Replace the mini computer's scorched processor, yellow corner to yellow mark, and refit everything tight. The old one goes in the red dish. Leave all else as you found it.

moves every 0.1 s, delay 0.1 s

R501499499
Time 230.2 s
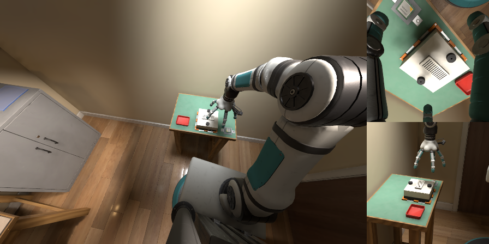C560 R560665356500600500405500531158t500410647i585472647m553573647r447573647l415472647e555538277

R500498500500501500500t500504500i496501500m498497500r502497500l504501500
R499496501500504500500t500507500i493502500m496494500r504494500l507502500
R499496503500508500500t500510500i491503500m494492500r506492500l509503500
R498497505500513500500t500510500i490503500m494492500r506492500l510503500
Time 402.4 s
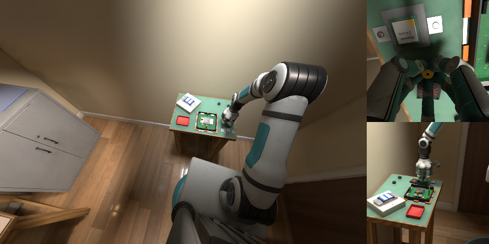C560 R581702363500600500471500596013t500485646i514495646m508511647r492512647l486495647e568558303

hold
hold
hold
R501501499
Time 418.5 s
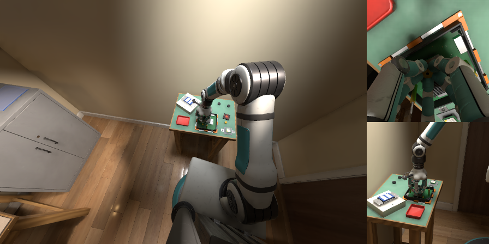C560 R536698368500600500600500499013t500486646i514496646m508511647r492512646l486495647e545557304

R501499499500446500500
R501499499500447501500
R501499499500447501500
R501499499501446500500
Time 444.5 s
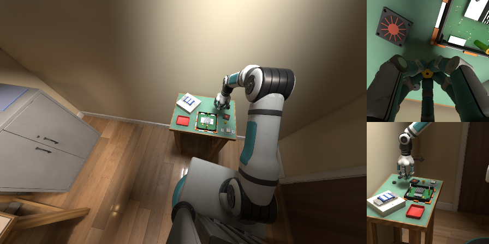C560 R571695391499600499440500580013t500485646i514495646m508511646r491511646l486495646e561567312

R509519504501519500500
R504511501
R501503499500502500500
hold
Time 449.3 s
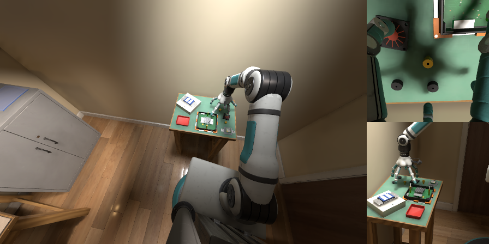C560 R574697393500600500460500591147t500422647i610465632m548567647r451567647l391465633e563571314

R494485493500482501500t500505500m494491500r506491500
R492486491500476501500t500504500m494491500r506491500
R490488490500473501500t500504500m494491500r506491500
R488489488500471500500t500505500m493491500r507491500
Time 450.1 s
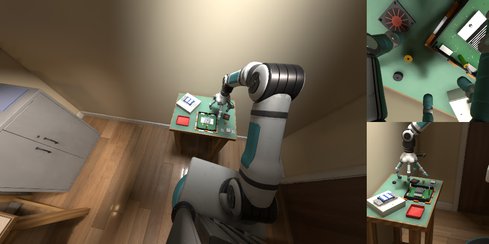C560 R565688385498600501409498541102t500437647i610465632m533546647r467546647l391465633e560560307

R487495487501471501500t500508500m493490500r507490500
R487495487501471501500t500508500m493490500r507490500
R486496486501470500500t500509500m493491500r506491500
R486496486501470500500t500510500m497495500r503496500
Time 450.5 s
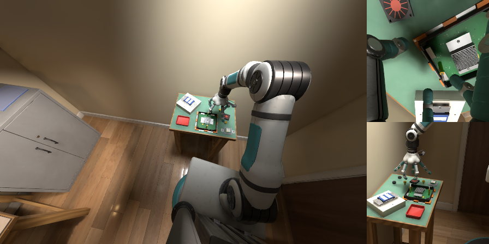C560 R560686381497600501400497504080t500445647i610465632m526536647r474536647l391465633e558556303

R486497486501471501500t500511500m498496500r502497500
R487497486501471501500t500511500
R486498486501470501500t500503499i503499497m497496499r503496499l496499496
R486498487502470500500t500508497i501499499m494492497r506492497l498499498
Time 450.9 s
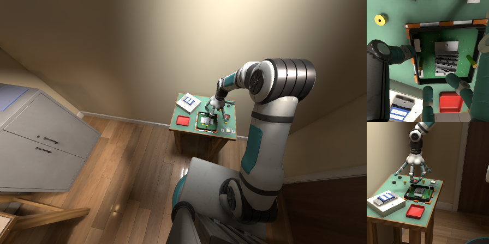C560 R553685375496600501410497456062t500460647i610465632m522530647r478531647l391465633e555553300

R487500487502472500500t500503500i503499497m500501500r501500500l496499496
R487501486501473501500t500505499i502499498m498498499r502498499l496499497
R488504488501477501500t500500501i503499497m503504501r497504501l498499498
R490507489501483500500t500499501i503499497l496499496
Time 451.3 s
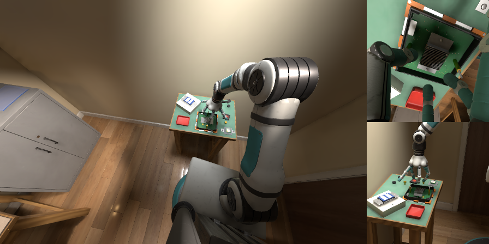C560 R547686369494600501436497423053t500464646i610464632m520527646r481527646l390464632e553550297

R493510492501489500500
R496511495501494501500
R499510497
R501507498500499500500
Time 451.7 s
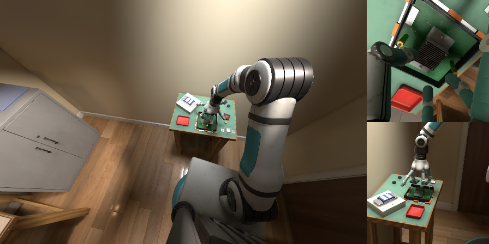C560 R545690367494600502447498415058t500463647i611464631m522530646r478530646l388464629e551551298

R501503499
hold
hold
R501505499500501500500
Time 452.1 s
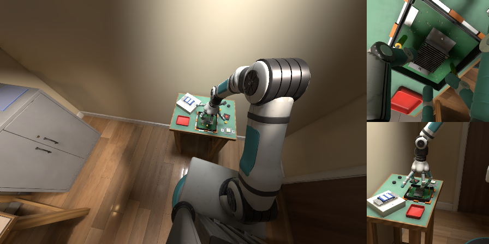C560 R545692367494600502448498415058t500463647i611464631m522530646r478530646l387464629e551552299

R501512499500502500500
R501518500
R500519500501501500500
R500516499
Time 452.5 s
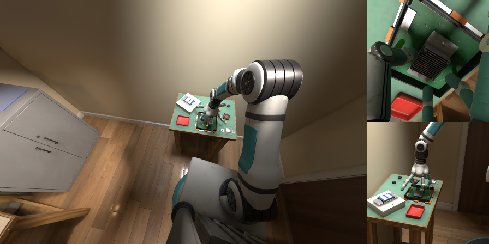C560 R545698367494600502446498416058t500463647i611464631m522530646r478530646l387464629e551555302

R500511498
R501506498
Rm499502501
hold
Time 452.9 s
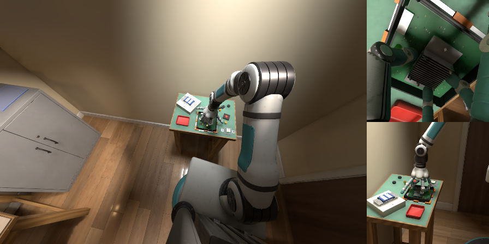C560 R545702367494600502446499416058t500463647i611464631m522529646r478530646l387464629e551558305

Rt500502500m498500501r500499501
Rt500505500m496497500r502497501
R500499499t500505500m496496500
Rt500505500m495496500r503495500
Rt500501500m498499500r502497500
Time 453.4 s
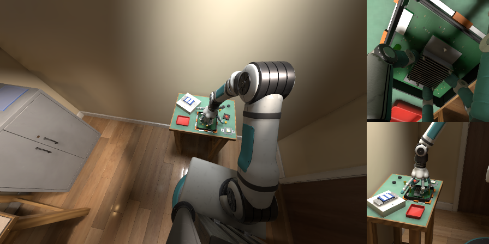C560 R545702367494600502446499416053t500466647i611464631m521527647r479528647l387464629e551558305

Rt500504498i501500499m496497498r502497498l502500502
Rt500506497i498501502m495495497r503496498l505501505
Ri495502504l506502505
Rt500507498i494502505r504496499l506502505
Ri495502504l506502505
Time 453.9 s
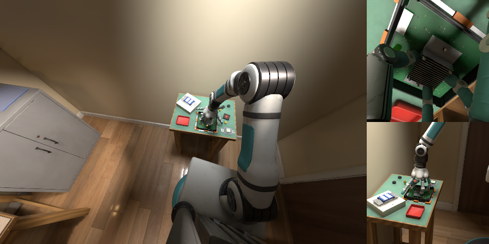C560 R545702367494600502446499416050t500467646i607465634m520526647r480527647l392465634e551558305

Ri494502505l506502505
R501498499m495495498r503496498l506502505
R501494499
R500488499i499500500l501500501
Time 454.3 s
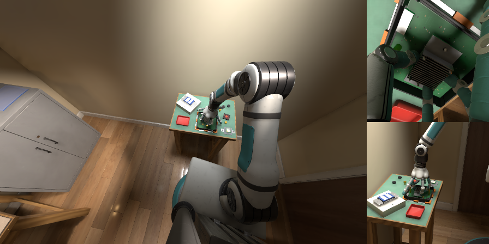C560 R545702367494600502446499416050t500468647i602467639m520526647r480526647l398467639e551558305

R500478499
R501470500
R503467506
R504469514
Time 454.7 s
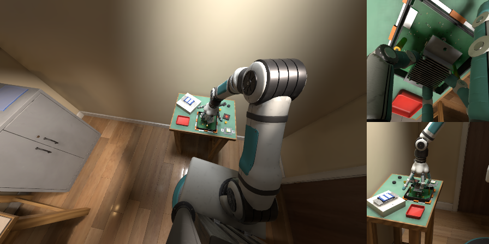C560 R545692367494600502446499416050t500468647i597469642m520527647r480526647l399467639e551553300

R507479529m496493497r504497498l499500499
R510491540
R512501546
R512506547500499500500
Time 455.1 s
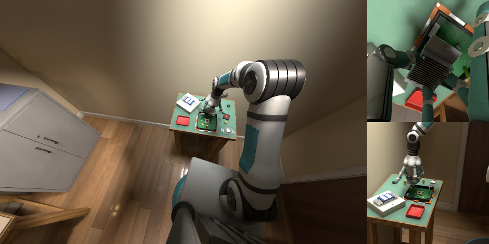C560 R548686381494600502446498416050t500468647i597469642m521526647r481526646l401468641e552555302

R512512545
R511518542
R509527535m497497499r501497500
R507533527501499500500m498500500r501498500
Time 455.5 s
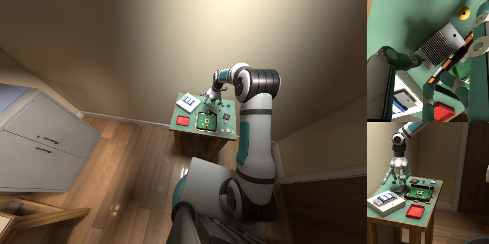C560 R552691398494600501447498415040t500473645i597469642m517521645r483524645l402468641e555569314

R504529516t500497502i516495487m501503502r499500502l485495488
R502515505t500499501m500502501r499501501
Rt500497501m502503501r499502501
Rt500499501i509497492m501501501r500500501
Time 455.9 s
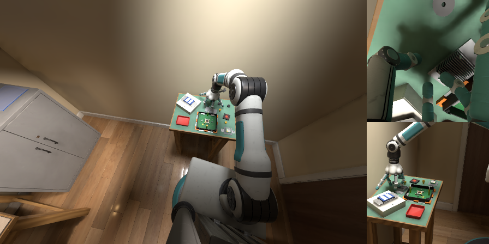C560 R554702406494600501448498415040t500472646i607465635m516522646r483523646l391465633e555582321

R501497499500500500500t500496501i506498494m502503501r498502501
R501493499t500493500i504499496m504505500r496505500
R501488499500502500500t500491500i502499498m505508500r494508500
R501487497499510500500t500489500i503499497m507509500r493509500
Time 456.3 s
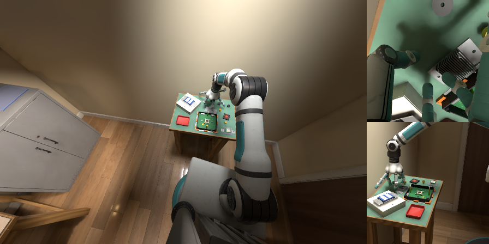C560 R554700406494600502447498415050t500467646i611464631m519526646r481526647l388463630e555581320

R501491494498520500500i503499497r495507500
R502494491497532499500i501499499
R503496489496542498500i501499499
R503498487495546498500
